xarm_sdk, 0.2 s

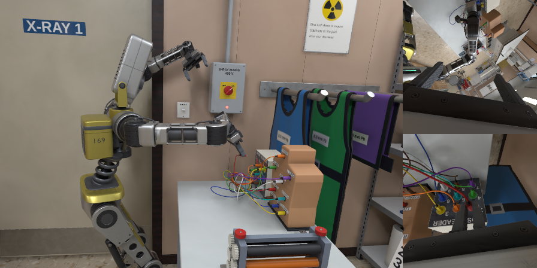R 586 -193 1001, 51 -21 -83, 29 96 -6, 11. L 438 46 1391, -10 -78 -62, 51 -58 64, 110. Base. Camera -197 -1172 1385, 47 85 -23, 88 -48 4
right.set_servo_cartesian([586.0, -193.3, 1000.7, -175.7, 33.5, 165.7])
right.set_gripper_position(88)
left.set_servo_cartesian([437.6, 46.0, 1391.5, 134.3, 27.2, 16.5])
left.set_gripper_position(850)
base.move(0.0, 0.0, 0.0)

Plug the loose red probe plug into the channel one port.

right.set_servo_cartesian([618.5, -198.6, 974.3, -180.0, 37.0, 158.2])
right.set_gripper_position(0)
left.set_servo_cartesian([437.8, 45.7, 1391.2, 134.2, 27.3, 16.5])
